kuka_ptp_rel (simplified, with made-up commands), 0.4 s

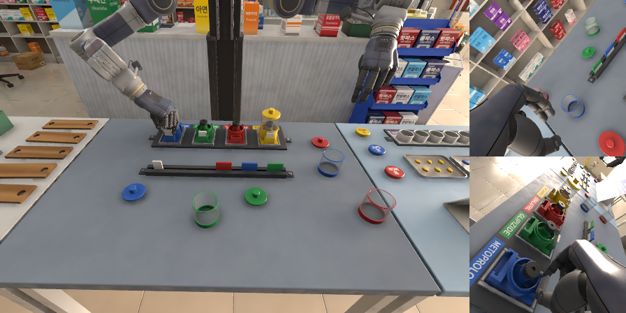R joints 68 61 -93 101 92 -73 -59, 388 -170 58, -1 0 -100, 3 100 0, 10, tips 15 29 124, 15 63 125, 7 45 62, -10 42 56, -22 42 51. L joints 95 87 -82 107 96 -62 -10, 425 373 203, 0 0 -100, -93 36 0, 29, tips 15 -25 125, 23 -69 126, 6 -69 125, -10 -40 66, -21 -39 60. Torso joints 566. Base. Camera 982 36 445, -77 1 -64, 0 100 2

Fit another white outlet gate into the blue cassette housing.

R: PTP_REL {A1 -0.07, A2 -0.58, A3 -0.46, A4 -0.61, A5 -0.50, A6 0.36, A7 -0.55}
R: GRIP(0.0)
